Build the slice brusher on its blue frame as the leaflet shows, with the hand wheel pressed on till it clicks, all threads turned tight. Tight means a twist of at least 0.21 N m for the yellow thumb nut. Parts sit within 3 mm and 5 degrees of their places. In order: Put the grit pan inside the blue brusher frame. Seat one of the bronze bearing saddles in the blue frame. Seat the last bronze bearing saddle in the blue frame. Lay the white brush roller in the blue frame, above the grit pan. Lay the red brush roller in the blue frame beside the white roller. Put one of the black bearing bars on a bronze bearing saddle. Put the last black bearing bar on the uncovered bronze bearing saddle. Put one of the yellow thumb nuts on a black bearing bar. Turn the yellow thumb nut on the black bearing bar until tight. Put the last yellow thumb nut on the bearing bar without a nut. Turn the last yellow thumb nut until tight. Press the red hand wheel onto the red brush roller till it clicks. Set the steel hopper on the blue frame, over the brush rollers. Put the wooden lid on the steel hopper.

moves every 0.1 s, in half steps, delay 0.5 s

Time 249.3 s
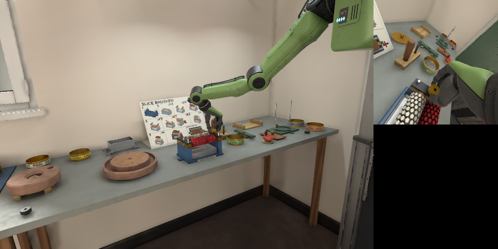C514 R534576525500600499593500538022t514528624i524565625m507565625r490542556e575507489

hold
Rt503512497i499493498m499494498r500501500
R499498502501496502500t501504499i500498499m500498499
R498498501501492502500t500499500i500501500m500501500r500499500
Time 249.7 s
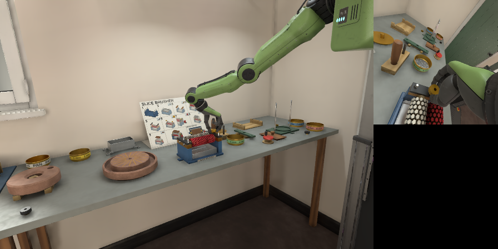C514 R533576524502600501597498523022t514529624i524566625m507565625r490542556e569501489

R498498501499486502500t500498500i500502500m501502500r500499500
R499500502495468505500t500497500i500503500m500503500
R502500501494448508500
R504500501492436508500
R504500501492424508500
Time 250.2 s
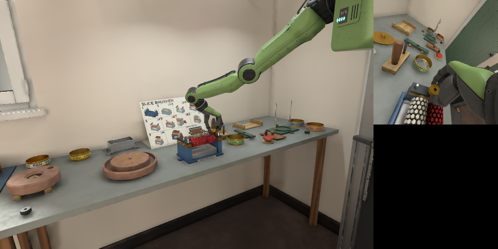C514 R533576525502600501597498525023t514528624i525566625m506566625r490543556e569501489

R502500501492406508500m500501500r500499503
R502502499496392507500t501499500i499500500r500499505
R501500498502386506500r500498506
R501500496507386502500r500499506
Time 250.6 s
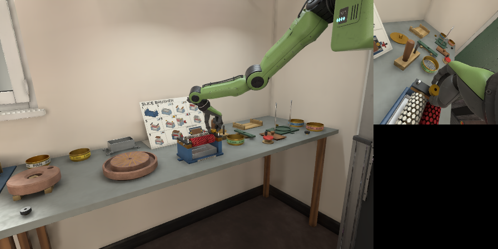C514 R533575525498600498587503550029t514525624i525570625m506569626r490542556e578509490

R501500496513386501500
R501500496519386501500r500500503
R501502496526386503500
R503502495522410504500
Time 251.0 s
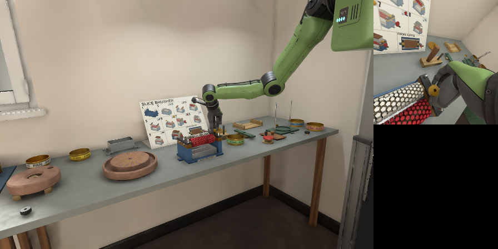C514 R534575525497600491525509596031t514524624i524570625m506570626r490541561e603518497

R503502495511454503500
hold
hold
Ri500498500
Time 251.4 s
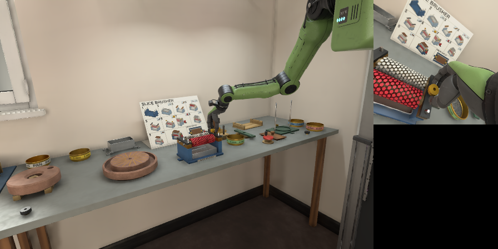C514 R534575525500600504447497585031t515524624i524570625m506570626r490540566e622516505

hold
Rt500503501i500495500m500495500
R500500500500500500500i500499500m500494500
Rt500504500
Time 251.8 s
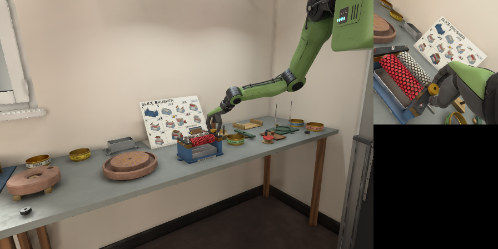C514 R534575524497600509431492572031t515524624i524571626m506570626r490540566e626514507

Rt500505500m500500499
Rt500505500
Rt500502500
Rt501504499i499495499m500494499
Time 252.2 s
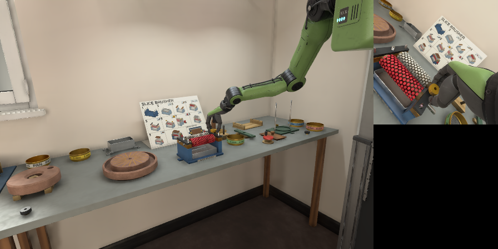C514 R535575524497600509431492572029t515525624i524569626m506569626r490540566e626514507

Rt501509497i499492498m500491498r500500497
R500498500498508501500t501510496i499491498m500491497
R499498504487546499500t501512496m500491497r500500497
R497498505478588496500t501514496i499492498r500500497
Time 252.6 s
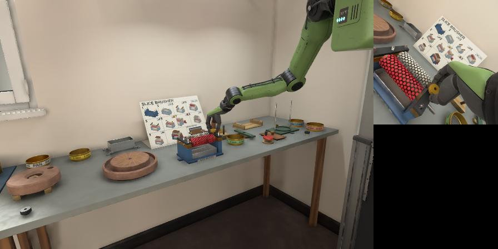C514 R534575524497600509431492572025t515529625i524570626m506569626r490540566e626514507

R497498505476612496500t501513497i499494499m499493498
R499498502479618498500t501512497i499495499m499495499r500500497
R499498502485618498500t501514496m500495498r500501497
R499498502493616496500t502517495i499495499m500494498
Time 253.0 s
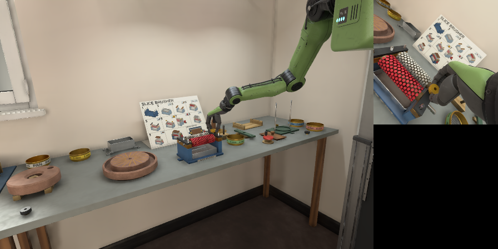C514 R534576525498600505440494580022t515529624i524568625m507566625r490540563e624515506

R498498501500616494500t502519494i499494498r500501498
R498498501506614492500r500501498
R496498501508594492500
R496498501508570492500i499495499r500501499
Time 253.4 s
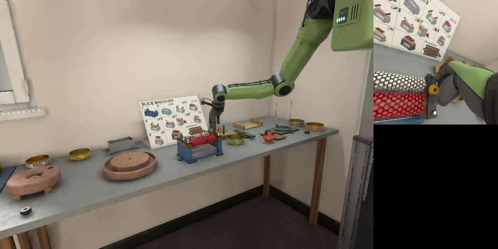C514 R534575525498600492508508599022t515528625i524566625m506565625r490540560e610518499

R496498501506558492500
R497500503507554494500
R499498502505538496500t504517495i499493499m500492498r500501499
R501498502
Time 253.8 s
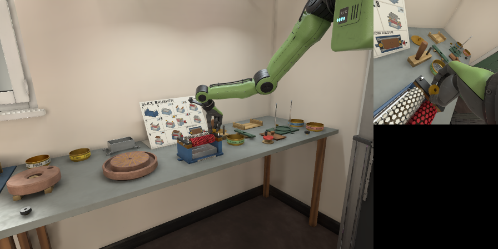C514 R533576525497600496582504558022t513529624i524566625m506565625r490542557e584512491

hold
hold
R501500502500498500500t504514496i499494498m500492497
R501500502500494500500t502506499i499498500m500497499
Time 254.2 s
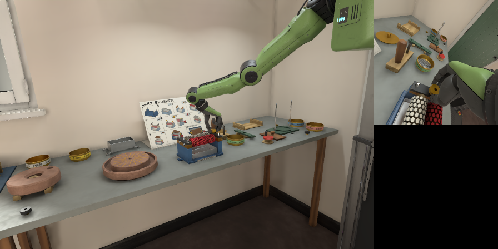C514 R533576525502600501597498525022t513530624i524567625m506567626r490543556e569501489

R501500502498492501500t499500500i500501500m500501500
R501500504499488502500t499498500i500502500m500502500
R501500504497468505500t500498500i500503500m500504500
R502500501494448508500t500497500i500504500m500504500
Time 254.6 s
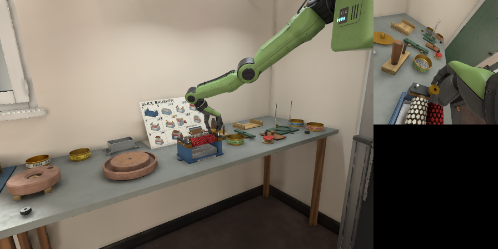C514 R533575525502600501597498523022t513529624i524567626m506566626r490543555e569500489

R504500499492438508500i500502500
R504500501492428508500m500501500
R502500501492410508500
R502500499496394507500
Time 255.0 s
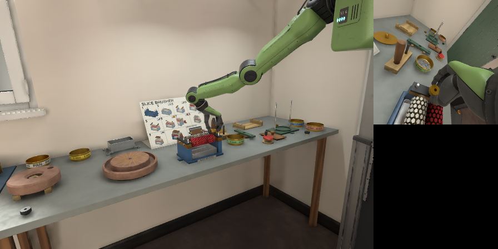C514 R533575525501600500595499530026t513527624i524568626m506568626r490543555e571503489

R501500498500386506500t500501499
R499500496507386502500
R499500496513386501500
R499500496519386503500
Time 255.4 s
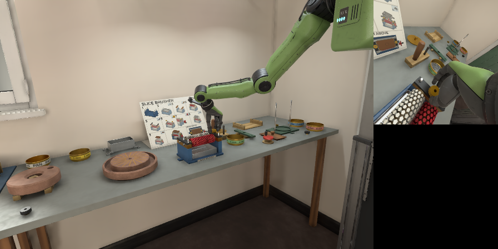C514 R534575525496600493563508577032t513524625i524571626m506571626r490543555e592515493

R501502496524386504500t501499501r500499503
R502502493524406504500i500499500m500499500r500499505
R503502495513448503500r500499505
Rt501500500m500499499r500499505
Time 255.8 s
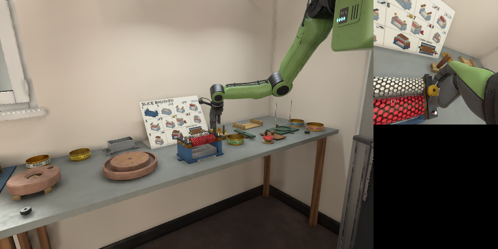C514 R534575525499600493498507600031t513525624i524571626m506571626r490543555e607518499

Rr500499505
Rr500499504
hold
Rt501503500i500495499m500497500r500499502
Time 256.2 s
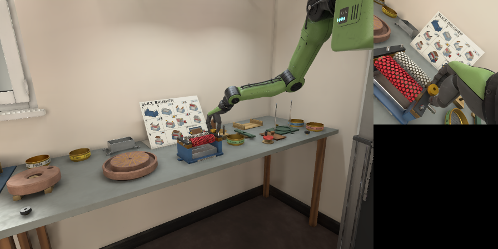C514 R535575525498600508432492573032t514524624i524571626m506571626r490542559e625515507

Rt501505500i500493499m500495500
Ri500498500r500500501
Rt500504500m500495500
Rt500502499i499497499m500499499
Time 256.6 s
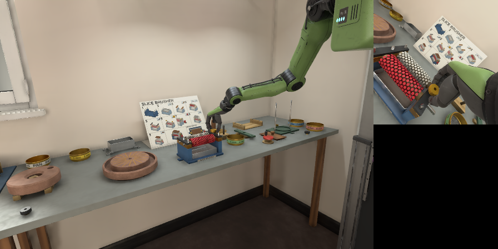C514 R534576525497600509431492572031t514524624i524570626m506570625r490541565e626514507

Rt501508498i499493499m500497499r500500498
Rt501514496i499490498m500494497r500500497
Rt501516495i498489497m500492497r500500497
R499498498498504501500r500500497
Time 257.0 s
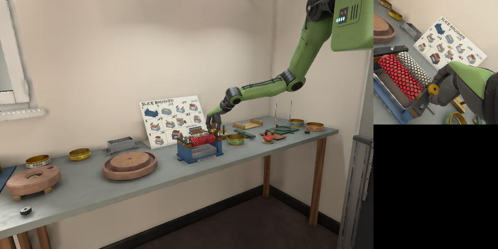C514 R534576525497600509431492572025t515528625i524569626m506566626r490540566e626514507

R498498501489542499500t502516495m500492497r500500497
R497498503478586496500r500500497
R497498503474612497500t502511497i499492498m500495498r500500497
R498498501479616498500t502512497r500501497
R499498502485616498500t503515496i499492498m500495499
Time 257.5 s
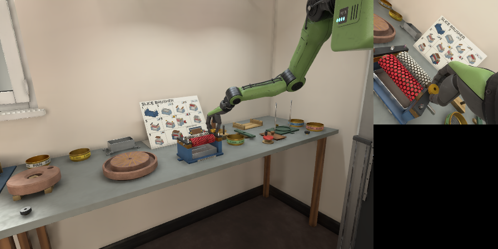C514 R534576525497600509431492572022t515530624i524568626m506566625r490540563e626514507

R498498501491618496500t503517495i499492498m500494499r500501498
R498500499498618494500t504519494r500501498
R496500499504614493500
R494500500508596492500m499494498r500501499
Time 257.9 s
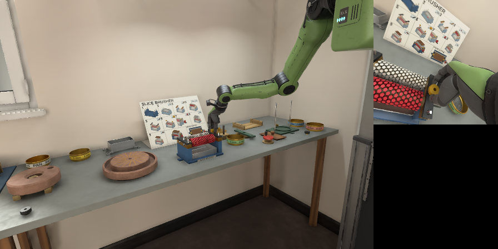C514 R534576525499600494495506600022t514528624i524566625m506565624r490541559e611518500

R494500500508572492500
R494500502506558492500
R495500504507556494500
R497500503505540496500
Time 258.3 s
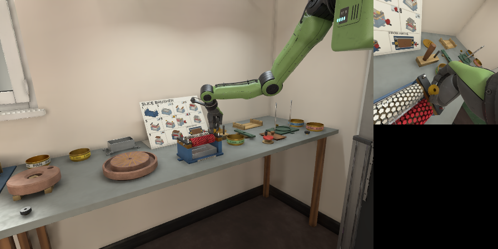C514 R534576525496600493563508578022t514528624i524566625m507564624r490542557e595516494

hold
R499500502500504500500
Rt504516495i498490497
Rt504516496i498491498
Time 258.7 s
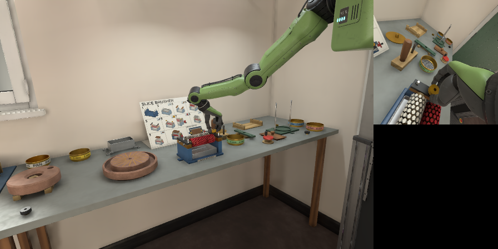C514 R533576524501600499593500536022t514529624i524566625m506565625r490543556e576507490

Rt503510498i499494499m500496499
R499500502501498502500t502505499i500497499m500498499
R499500504501496502500t500500499i501500500m500501500
R499500502501494502500t500498500i500501500m500501500
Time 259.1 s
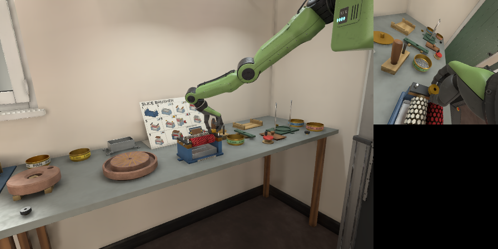C514 R533576524502600500597498523022t514529624i524567625m506565625r490543556e568500489

R499500502501490502500t500497500i500503500m500503500
R501502502497474503500
R502500501493454506500
R504500501492442508500i500499500
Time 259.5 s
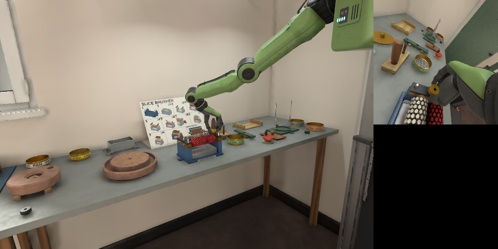C514 R533576524502600501597498524023t514529624i524568626m506566625r490543556e568500489

R504500501492432510500i500499500
R502500501492414510500t501499500r500499503
R502500499494396508500r500499504
R502500499497388505500
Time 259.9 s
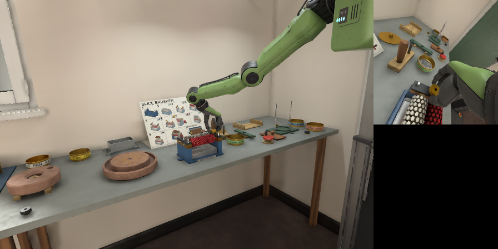C514 R533576525500600499593500537029t514526624i524570626m505569625r490543556e573504489

R501500498505386503500
R501500496511386503500
R500500494517386502500
R501500496523386502500r500499502
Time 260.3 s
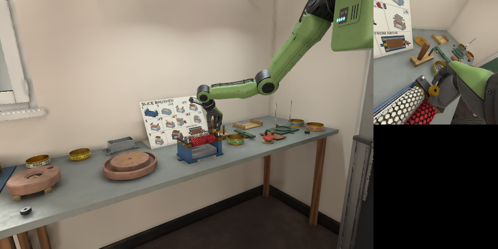C514 R534576525496600493560509580030t514525624i524570626m505569625r490542558e590515493

R501502496524398504500m501500500r500499504
R501502496516438504500t500499500r500499504
R501502496507476502500
hold
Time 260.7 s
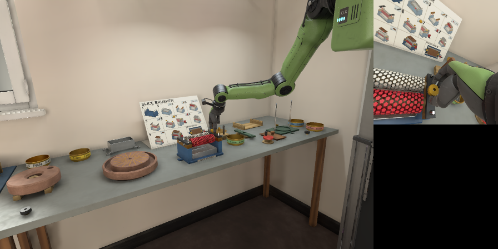C514 R534575525500600495483505598030t515524624i524570626m505569625r490542560e611518500

R498500499
Ri499499499
Ri499498499r500500502
Rt500504500i500495500m500496500
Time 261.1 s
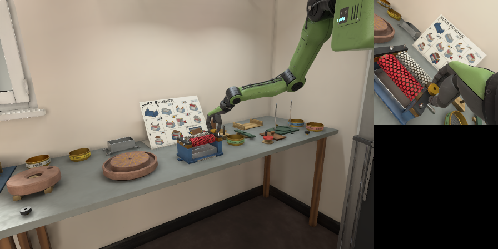C514 R535576525497600509431492572031t515524624i524570626m506569625r490540564e626514507

Ri500501500
Rt500504500m500495500
Rt500504500m500501500
hold
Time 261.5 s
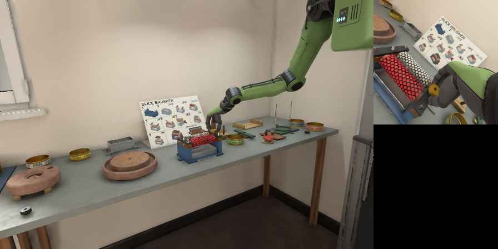C514 R534576524497600509431492572031t515524624i524570625m506569625r490540564e626514507

Rt501500500m500498499
Rt500504499i500497500m500494499r500500499
Rt500505498m500493498r500500497
R499500502491528498500t500506499m500495499
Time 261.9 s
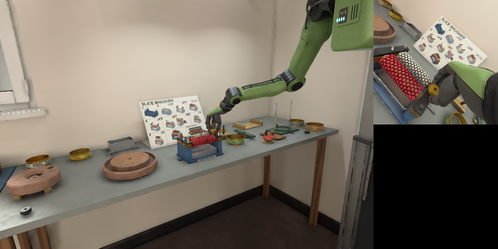C514 R534576524497600509431492572026t515528624i524571625m506567626r490540566e626514507

R499500502481574497500t501507498i499497499m499494498r500500497
R497500503474606497500t501509498i499497499r500500497
R494498502477616498500t502511497i499496499m500495498
R497498503483618498500t503513496m500495498r500500497
R497498503489620497500t504515496i500495499m500494498
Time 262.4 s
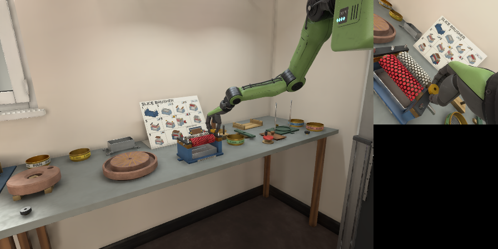C514 R534576525497600509431492572024t515529624i524569625m507567625r490540565e626514507

R497498503496618495500t504517495r500501497
R494498502504618493500r500501497
R494498502508602492500t505517495i499496499
R494498502508580492500r500501498
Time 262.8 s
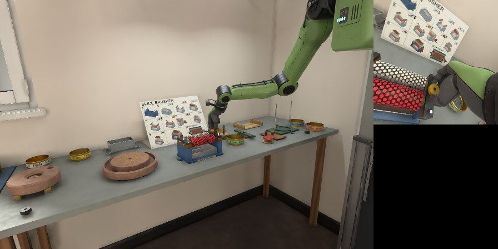C514 R534576524499600493498507600022t513529624i523568625m506565625r490541561e607518498

R495498504508562492500
R495498505509556494500
R497498505507546494500
R499498504503526497500
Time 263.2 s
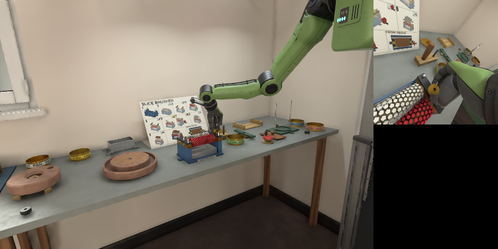C514 R534576524496600494573507568021t513529624i524567625m506565625r490541557e585513491

Rt506515496i499493499m500492498r499501500
hold
hold
R501500502500500500500
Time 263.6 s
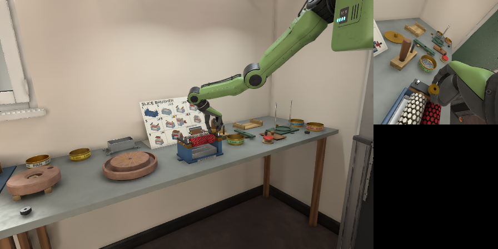C514 R533576524500600500594500535021t513530624i523568625m506565625r490542556e574505489

hold
R501500502
hold
R500500500
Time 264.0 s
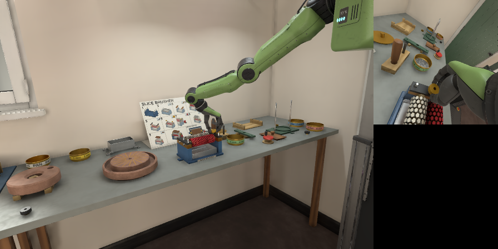C514 R533576524502600501597498524021t514530624i523569625m506565625r489543556e568501488

hold
R501500502
Rt502515495
R500500500
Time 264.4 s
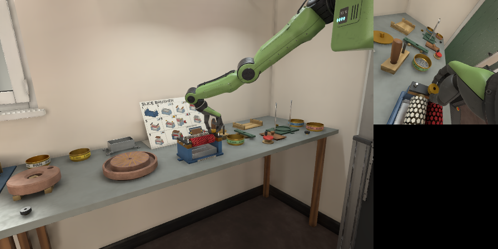C514 R533576524502600501597498523021t515530624i523569625m506564625r489543556e568501488

hold
hold
Rt501514496i499492498
Rt501512496i499493498m500494497
R501500504500498500500t500505499i500497499m500498499
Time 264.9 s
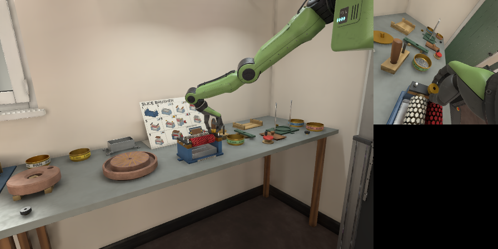C514 R533576524502600501597498523021t516531624i523569625m506564625r489543556e569501488

R500498508501496502500t500499500i500501500m500501500
R500498508501494502500t500498500i500502500m500502500
R500500506501490502500t501498500i500503500m500503500
R500500506497474503500t501498500i500503500
R501500504493452506500i500500501
R504500501492440508500i500498500
R506500498492432510500
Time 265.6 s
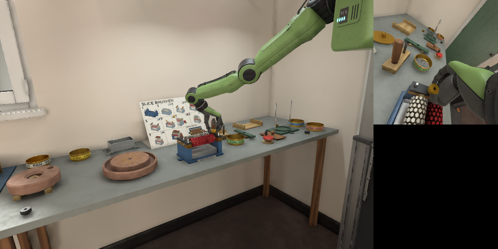C514 R533576524502600501597498525024t515529624i523570625m506566626r489543556e569501488

R504500501492412510500
R502500501494396508500
R502500499499388504500
R499500498505386503500
